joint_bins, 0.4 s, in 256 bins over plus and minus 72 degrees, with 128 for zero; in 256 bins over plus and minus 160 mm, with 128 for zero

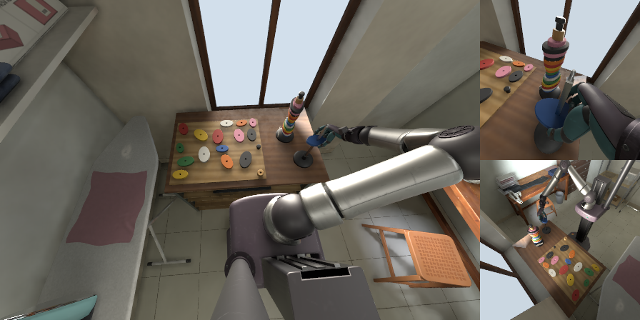R joints 77 57 33 92 28 38 -72, 457 -293 1019, 0 43 -90, 100 0 0, 42, tips 14 8 124, 15 84 125, 6 45 63, -10 43 56, -22 41 51. Torso joints 847. Base. Camera 5 146 1713, 46 -3 -89, -7 -100 0

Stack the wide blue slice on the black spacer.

127 150 127 119 125 119 118 71 128 128 128 128 128 128 128 128 128 128 128 128 128 128 128 128 128 128 128
